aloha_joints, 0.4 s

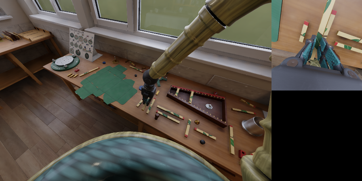R joints 137 -1 35 124 -54 -29 92, 531 44 811, 0 0 -100, -25 -97 0, 16. Torso joints 548. Base. Head 15 49. Camera 125 20 1393, 63 17 -76, 26 -97 0
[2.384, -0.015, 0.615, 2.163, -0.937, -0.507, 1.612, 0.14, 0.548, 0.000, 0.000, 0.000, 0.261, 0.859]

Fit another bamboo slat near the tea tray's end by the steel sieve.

[2.437, 0.168, 0.528, 2.230, -0.980, -0.559, 1.492, 0.08, 0.548, 0.000, 0.000, 0.000, 0.261, 0.859]
